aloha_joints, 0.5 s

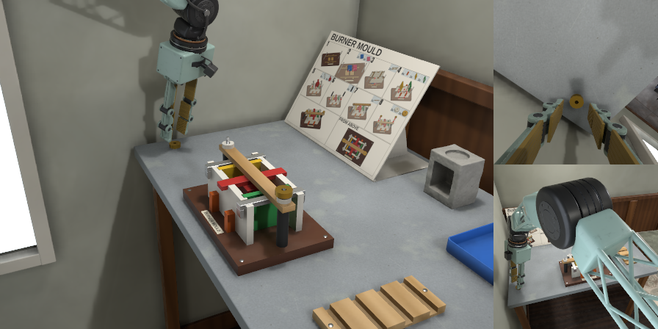R joints -23 62 62 17 59 73, 917 466 59, -13 22 -97, -86 -51 0, 51. Torso joints 123. Base. Camera 580 -729 571, 37 81 -45, 91 -41 0
[-0.398, 1.088, 1.082, 0.302, 1.029, 1.267, 0.29, 0.123, 0.000, 0.000, 0.000]

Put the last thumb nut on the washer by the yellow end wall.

[-0.398, 1.111, 1.082, 0.306, 1.008, 1.258, 0.29, 0.123, 0.000, 0.000, 0.000]
